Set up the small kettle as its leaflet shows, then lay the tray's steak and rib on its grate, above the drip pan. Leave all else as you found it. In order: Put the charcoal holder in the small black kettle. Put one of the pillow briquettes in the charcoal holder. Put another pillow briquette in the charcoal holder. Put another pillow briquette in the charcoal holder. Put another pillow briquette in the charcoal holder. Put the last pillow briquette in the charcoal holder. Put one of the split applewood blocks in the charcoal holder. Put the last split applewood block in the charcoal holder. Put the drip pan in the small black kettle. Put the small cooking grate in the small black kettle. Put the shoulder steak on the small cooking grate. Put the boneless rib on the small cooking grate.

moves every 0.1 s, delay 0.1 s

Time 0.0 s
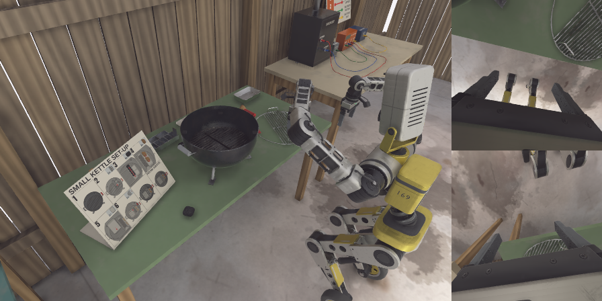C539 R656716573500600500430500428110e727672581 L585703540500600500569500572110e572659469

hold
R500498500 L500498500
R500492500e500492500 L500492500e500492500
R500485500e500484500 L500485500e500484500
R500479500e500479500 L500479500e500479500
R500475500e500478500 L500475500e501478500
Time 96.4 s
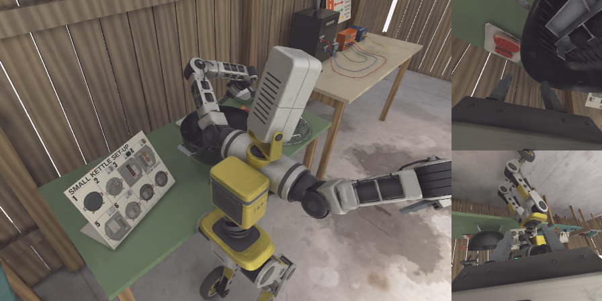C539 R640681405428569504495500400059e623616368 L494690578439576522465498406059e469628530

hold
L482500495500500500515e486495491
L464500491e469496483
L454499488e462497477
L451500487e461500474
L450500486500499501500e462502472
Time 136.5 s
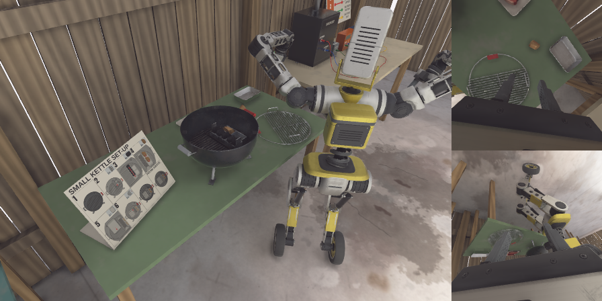C539 R729683588450583477524488404069e746617535 L554683646469595502506500600048e532624580

R499500500 B500500581
B501500582
R500500501 B500500583
B500500585
B500500586
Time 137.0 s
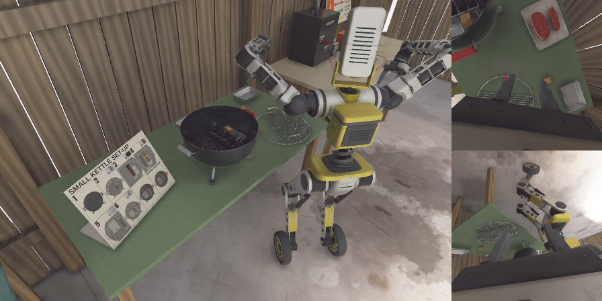C539 R705683614459583462553488416069e737617570 L520683615470595492475500597048e520624545

B500500586
L500500500 B500500586
B500500587
B500500587
B500500587
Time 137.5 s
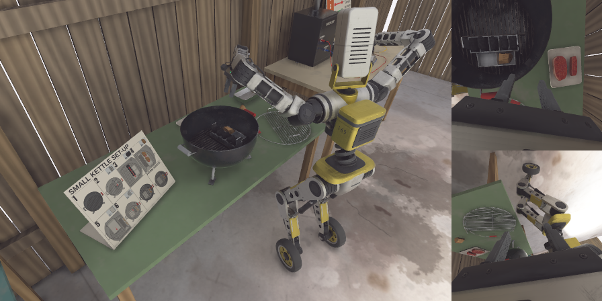C539 R672682633474583451577488438069e717617602 L497683573474595483445500583048e519624507

B500500586
B500500585
B500500585
B500500584
B500500582
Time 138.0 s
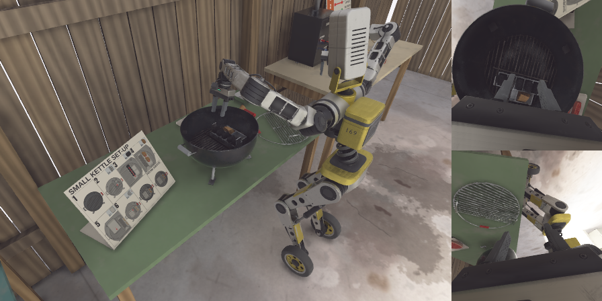C539 R635682639491583445593488466069e688617624 L489683526481595476421500561048e531624471

B500500581
B500500580
B500500578
B500500575
B500500573
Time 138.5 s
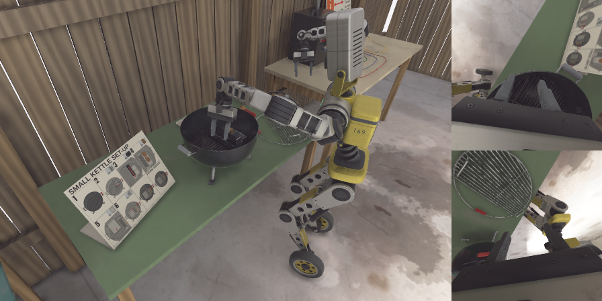C539 R601682634508583445599488496069e656617636 L496683483489595471406500534048e552624443

B500500571
B500500569
B500500566
B500500563
R501500500 B500500560
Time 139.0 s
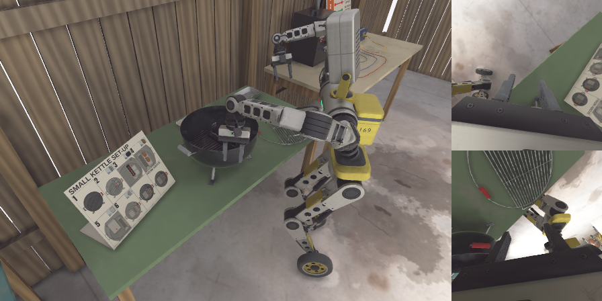C539 R573682622522583449597488522069e627617638 L512683448497595469400500508048e576624425

B500500557
B500500553
B500500550
B500500547
L499500501 B500500543
